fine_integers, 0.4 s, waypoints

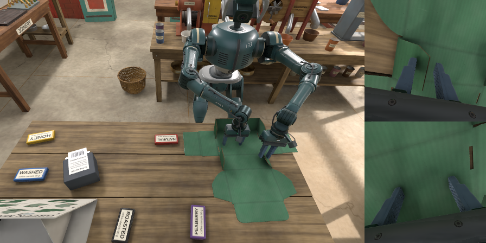R 533 -34 15, 1 0 -100, 3 -100 0, 74. L 636 90 60, 27 -19 -94, 4 -98 20, 30. Base. Camera 1143 -340 828, -68 5 -73, 2 100 5
53295,-3366,1478,-31411,-445,-101,7391,63572,8954,6020,29148,998,3947,2974,0,0,0

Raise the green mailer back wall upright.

53295,-3400,-222,-31393,-458,-22,7400,64707,13318,5331,31066,651,3630,2196,5,-10,-7
